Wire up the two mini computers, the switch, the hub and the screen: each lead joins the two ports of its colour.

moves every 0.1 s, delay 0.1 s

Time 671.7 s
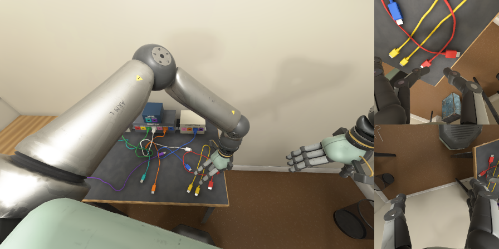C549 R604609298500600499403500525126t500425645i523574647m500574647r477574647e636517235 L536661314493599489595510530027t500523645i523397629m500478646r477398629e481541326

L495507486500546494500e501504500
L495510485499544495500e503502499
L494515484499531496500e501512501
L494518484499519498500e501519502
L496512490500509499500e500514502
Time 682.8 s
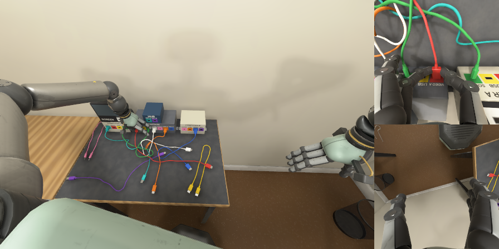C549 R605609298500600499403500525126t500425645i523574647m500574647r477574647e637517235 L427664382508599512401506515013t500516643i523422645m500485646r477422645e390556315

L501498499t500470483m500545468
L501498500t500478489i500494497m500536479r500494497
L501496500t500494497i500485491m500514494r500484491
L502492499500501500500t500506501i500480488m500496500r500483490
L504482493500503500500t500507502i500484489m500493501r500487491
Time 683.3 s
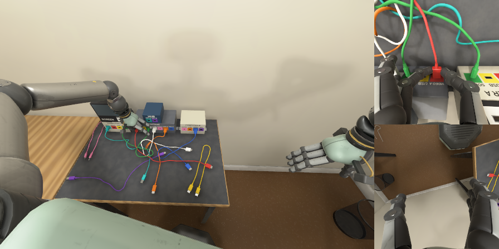C549 R604609298500600499403500525126t500425645i523574647m500574647r477574647e637517234 L427664382508599512401506516015t500517644i523413640m500485646r477412640e390556315

L509472486500506500500t500507501i500489491m500492500r500489491
L526475478500513501500t500504501m500495501r500492493e498485498
L544483473500520501500i500498498r500495496
L556491472500526501500t500499500
L557497473500529501500t500499500m500501500
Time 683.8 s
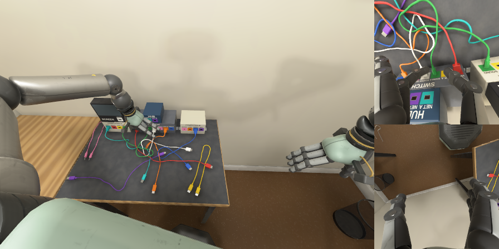C549 R605609298500600499403500525126t500425645i523574647m500574647r477574647e637517235 L441653372510599511408505539029t500524645i523403634m500478647r477398629e388550314

L558499474500531501500r500499500e525495519
L558499473500533501500e531494521
L557499473501534500500e533494520
L558499473501536500500
L557499474501536500500
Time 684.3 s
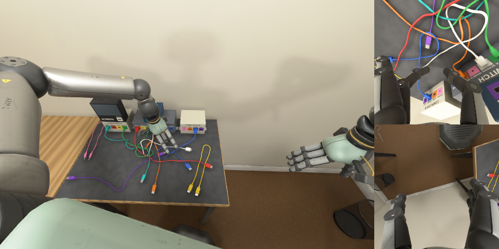C549 R604609298500600499403500525126t500425645i523574647m500574647r477574647e636517234 L473652358513599505449503586027t500523645i523404635m500478647r477397629e402547323

L557500473501535500500
L556500474501534500500e549496516
L557500474501533500500e555495514
L559500473501532500500e559496511
L555502475501529500500
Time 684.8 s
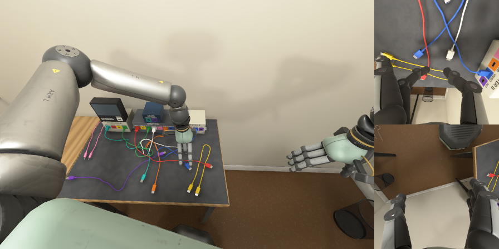C549 R604609298500600499403500525126t500425645i523574647m500574647r477574647e636517234 L505652343513599497512501599027t500523645i523404635m500478647r477397629e428545333

L550515476501528500500
L541528481500524499500
L526537487500516499500
L511536494501508499500
L501522498
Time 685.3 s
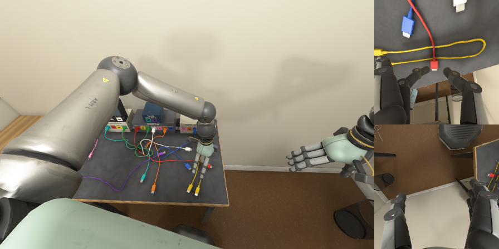C549 R604609298500600499403500525126t500425645i523574647m500574647r477574647e635517235 L527665333511599492552501585027t500523645i523404635m500478647r477397629e454551335

hold
hold
L499499499500500500500
hold
L499500498
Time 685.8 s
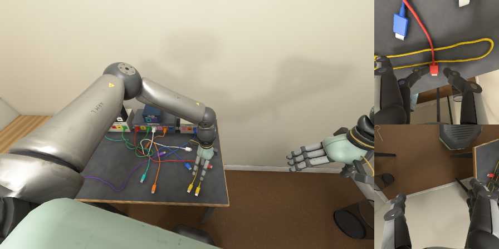C549 R604609298500600499403500525126t500425645i523574647m500574647r477574647e636517235 L527669333512599493553500585027t500523645i523404635m500478647r477397629e456555335

L499500495500501500500
L500501493500503500500
L500506494
L499510497
L496507500
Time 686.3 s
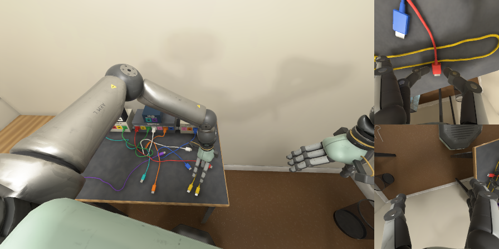C549 R604609298500600499403500525126t500425645i523574647m500574647r477574647e636517235 L528671330511599492556500583027t500523645i523404635m500478647r477397629e457556335

L494502502
L496500501
L499501500
hold
L500501499t500501500
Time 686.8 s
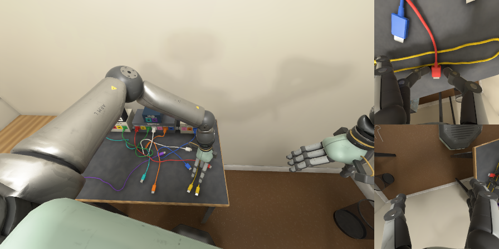C549 R604609298500600499403500525126t500425645i523574647m500574647r477574647e636517235 L527673331511599492555500583027t500523645i523404635m500478647r477397629e457557335

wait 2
L499500499
L498500499
L498500500
L497501500
hold
Lm500499500
hold
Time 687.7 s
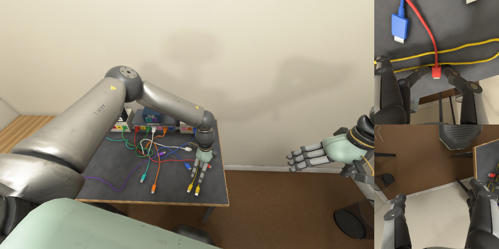C549 R604609298500600499403500525126t500425645i523574647m500574647r477574647e636517235 L526673331511599492556500583027t500523645i523404635m500479646r477397629e456557335

hold
L498504500t500497500i500493494m500503500
L497506500t500495500m500504500
L496507500
Lt500495500
L495507500t500495500m500504501
hold
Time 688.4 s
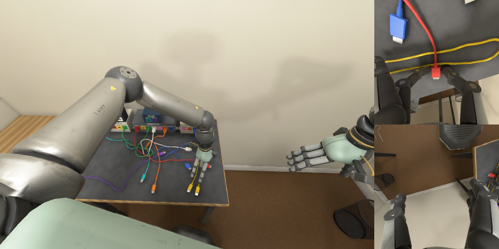C549 R604609298500600499403500525126t500425645i523574647m500574647r477574647e636517235 L526673332512599493556499583023t500521645i523399630m500481646r477397629e456558335

L494505499t500495500
L495502499t500495500m500505500
L496495500t500499500m500501500e501495500
Re499498502 L497489499t500494498i500500499m500509497r500502501e500490500
L499489499t500488495i500503503m500518492r500505504
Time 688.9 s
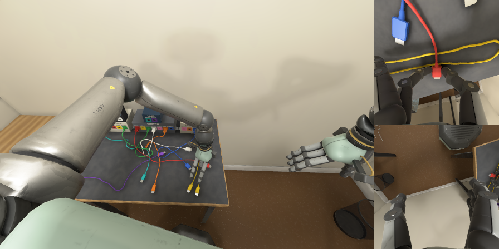C549 R604609298500600499403500525126t500425645i523574647m500574647r477574647e636517235 L525672332511599493556500583018t500519646i523398630m500483647r477397629e456557335

Lt500486494i500506505m500521491r500506505
Lt500491496i500507506m500512495r500506505
Lt500494498i500507505m500510497r500506505
L499497500t500493498i500506504m500511496r500507505
L499483499500499500500t500493497i500504502m500512495r500507504
